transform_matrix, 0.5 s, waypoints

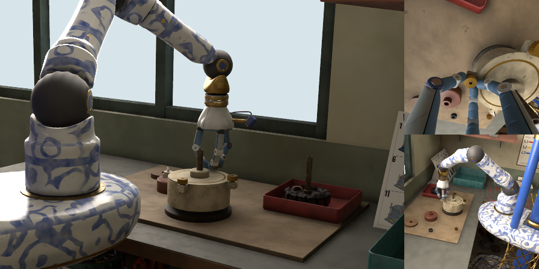R 524 120 116, 0 0 -100, -98 -20 0, 20, tips 0 -20 148, 4 16 144, -12 12 146. Base. Camera -407 -1039 473, 60 78 -19, 80 -60 3
matrix: 0.202 -0.979 -0.001 0.524 -0.979 -0.202 0.001 0.120 -0.001 0.001 -1.000 0.116; gripper: 0.020; thumb: 0.000 -0.020 0.148; index: 0.004 0.016 0.144; middle: -0.012 0.012 0.146
base: 0.000 0.000 0.000

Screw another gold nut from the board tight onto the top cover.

matrix: 0.219 -0.976 -0.003 0.525 -0.976 -0.219 0.000 0.120 -0.001 0.003 -1.000 0.128; gripper: 0.034; thumb: 0.000 -0.026 0.147; index: 0.017 0.017 0.145; middle: -0.021 0.013 0.146
base: 0.000 0.000 -0.001
